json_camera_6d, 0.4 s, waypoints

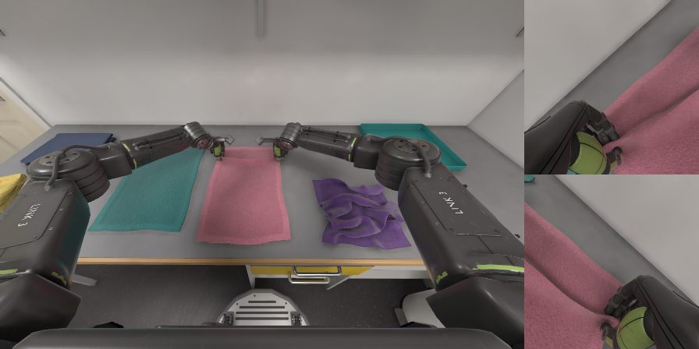R 67 -72 764, -1 65 76, -10 -75 65, 13, tips 16 35 122, 21 61 124, 4 65 125, -13 62 122, -27 64 109. L -182 -75 765, 1 65 76, -10 76 -65, 11, tips 16 -37 122, 20 -59 124, 4 -66 124, -13 -62 121, -27 -64 109. Base. Head 0 49. Camera 1345, 0 -66 -75
{"right": {"position": [0.067, -0.072, 0.764], "rotation": [-0.995, 0.068, -0.073, -0.099, -0.754, 0.649], "gripper": 0.013, "thumb": [0.016, 0.035, 0.122], "index": [0.021, 0.061, 0.124], "middle": [0.004, 0.065, 0.125], "ring": [-0.013, 0.062, 0.122], "little": [-0.027, 0.064, 0.109]}, "left": {"position": [-0.182, -0.075, 0.765], "rotation": [0.995, 0.067, -0.072, -0.098, 0.757, -0.646], "gripper": 0.011, "thumb": [0.016, -0.037, 0.122], "index": [0.020, -0.059, 0.124], "middle": [0.004, -0.066, 0.124], "ring": [-0.013, -0.062, 0.121], "little": [-0.027, -0.064, 0.109]}, "base": [0.000, 0.000, 0.000], "head": [-0.001, 0.849]}

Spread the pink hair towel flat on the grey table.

{"right": {"position": [0.067, -0.095, 0.738], "rotation": [-0.995, 0.068, -0.073, -0.099, -0.754, 0.649], "gripper": 0.035, "thumb": [0.015, 0.017, 0.125], "index": [0.021, 0.076, 0.126], "middle": [0.004, 0.077, 0.126], "ring": [-0.013, 0.075, 0.122], "little": [-0.027, 0.076, 0.110]}, "left": {"position": [-0.182, -0.097, 0.739], "rotation": [0.995, 0.067, -0.072, -0.098, 0.757, -0.646], "gripper": 0.034, "thumb": [0.015, -0.017, 0.124], "index": [0.021, -0.076, 0.125], "middle": [0.004, -0.076, 0.125], "ring": [-0.013, -0.073, 0.121], "little": [-0.028, -0.077, 0.109]}, "base": [0.000, 0.000, 0.000], "head": [0.001, 0.849]}
